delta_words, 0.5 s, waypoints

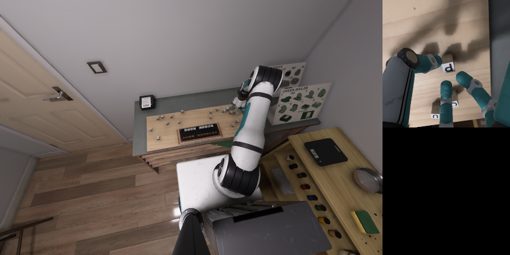R 377 866 668, 0 100 0, 53 0 -85, 29, tips 0 -23 146, 113 -36 129, 13 18 146, -13 18 146, -112 -37 129. Base. Head -10 60. Camera 1748, 0 87 50, 100 0 0

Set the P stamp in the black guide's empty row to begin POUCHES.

R right 7 down 11 ccw 1 close 2t500501500i500500500m499499500r500500500l500500500 E499500
